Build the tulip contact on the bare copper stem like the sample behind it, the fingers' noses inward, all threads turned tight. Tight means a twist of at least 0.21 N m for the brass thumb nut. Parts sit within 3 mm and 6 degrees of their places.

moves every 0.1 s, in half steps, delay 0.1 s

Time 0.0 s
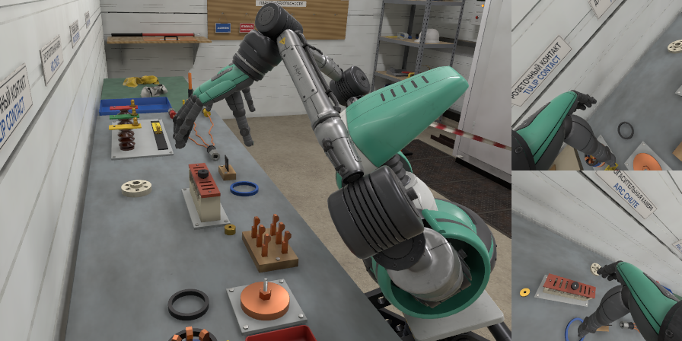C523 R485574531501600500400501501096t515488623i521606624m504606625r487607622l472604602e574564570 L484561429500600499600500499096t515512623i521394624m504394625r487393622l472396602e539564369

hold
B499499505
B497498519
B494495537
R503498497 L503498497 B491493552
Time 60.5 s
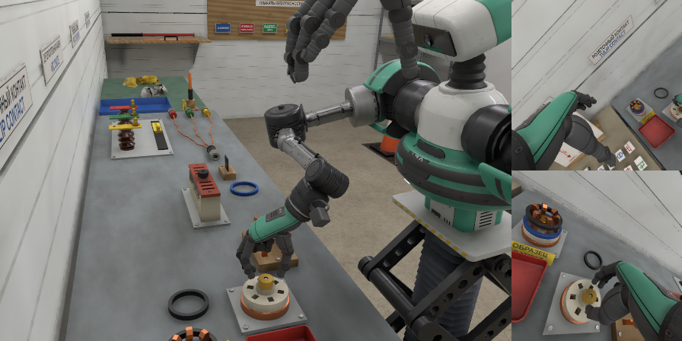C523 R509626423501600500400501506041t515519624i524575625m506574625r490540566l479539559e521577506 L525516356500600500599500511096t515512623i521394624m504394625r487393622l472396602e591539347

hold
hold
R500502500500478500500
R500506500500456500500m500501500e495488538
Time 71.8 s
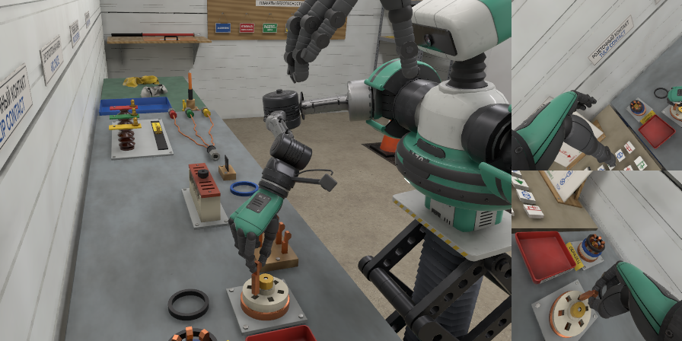C523 R504620418500600500432501427002t516534624i516559625m507545563r490542556l478541551e520572522 L525516356500600500599500511096t515512623i521394624m504394625r487393622l472396602e591539347

R497508500
R497506500
R498504501
R500502500
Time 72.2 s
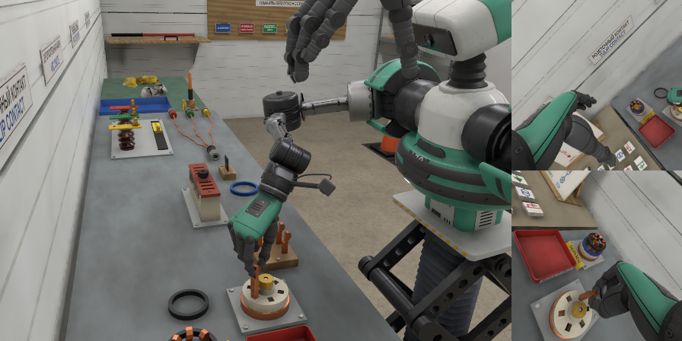C523 R504622418500600500432500427002t516534624i516559625m507545563r490542556l478541551e520573522 L525516356500600500599500511096t515512623i521394624m504394625r487393622l472396602e591539347

hold
hold
hold
R501506502
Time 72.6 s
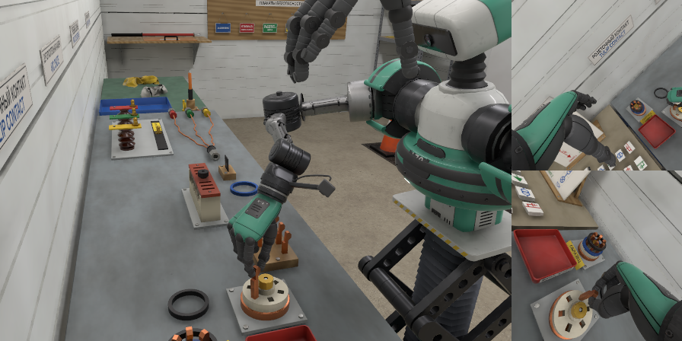C523 R504623418500600500432500427002t516534624i516559625m507545563r490542556l478541551e520573522 L525516356500600500599500511096t515512623i521394624m504394625r487393622l472396602e591539347

R504514502
R504516502
R503514500t501508498i501492497r500501500
R501510502t500503499i500497499
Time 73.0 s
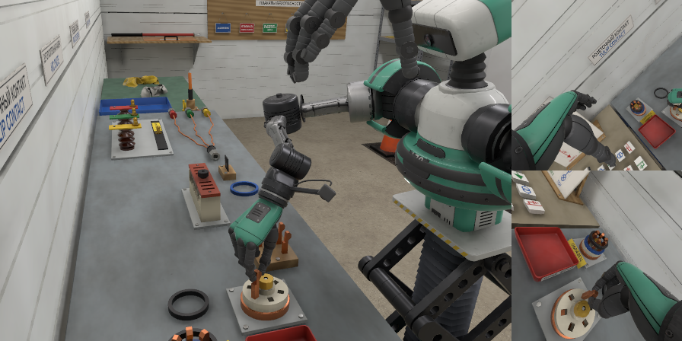C523 R504625418500600500432500427002t516534624i516559625m507545563r490542556l478541551e520574522 L525516356500600500599500511096t515512623i521394624m504394625r487393622l472396602e591539347

Rt500499500i500501500r500499500
Rt500499500i500501500r500499500
Rt500498500i500502500
Rt500498500i500502500
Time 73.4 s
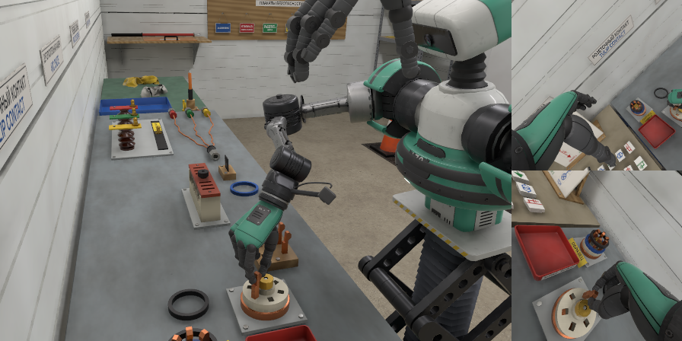C523 R504626418500600500432500427005t515533624i516560626m507545563r490542556l478541551e520575522 L525516356500600500599500511096t515512623i521394624m504394625r487393622l472396602e591539347

Rt500495500i499505500m500500502r500500501l500499501
Rt500496500r500498503l501498503
Rt500498500m500500505r500499506l500498505
Rm500497506
